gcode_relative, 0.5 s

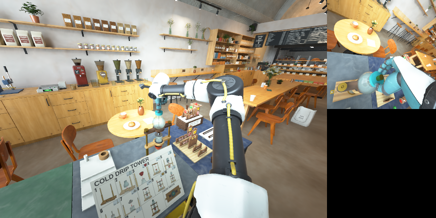R 452 -657 1192, 0 0 -100, 54 -84 0, 33, tips 15 23 124, 24 70 125, 6 71 125, -10 40 63, -21 39 59. Base. Head -57 23. Camera 55 -85 1501, 49 -77 -40, -84 -54 2

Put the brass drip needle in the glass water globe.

G91 G1 X-2.1 Y-2.4 Z23.9 A0.0 B0.0 C0.0 S47.0
M100 (thumb) -0.2 -12.0 0.0
M100 (index) 0.0 12.5 0.0
M100 (middle) 1.0 11.3 0.1
M100 (ring) 0.0 0.0 1.5
M100 (little) 0.2 -1.0 0.7
